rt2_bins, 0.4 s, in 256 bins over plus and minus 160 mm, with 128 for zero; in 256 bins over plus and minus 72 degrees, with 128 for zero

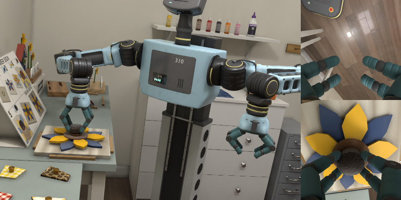R 411 -196 915, 0 0 -100, -51 86 0, 33, tips 19 -24 130, 19 25 130, -19 24 131, -19 -25 131. L 301 395 971, 0 0 -100, -26 97 0, 34, tips 18 25 109, 19 -25 110, -19 -25 110, -19 25 109. Base. Camera 1260 605 1355, -83 -49 -26, -53 84 12

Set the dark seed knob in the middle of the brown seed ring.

0 128 128 128 128 129 81 175 128 118 130 128 145 133 128 145 133 128 111 133 128 128 128 128 128 128 178 128 128 128 128 128 128 128 128 128 128 128 128 128 128 128
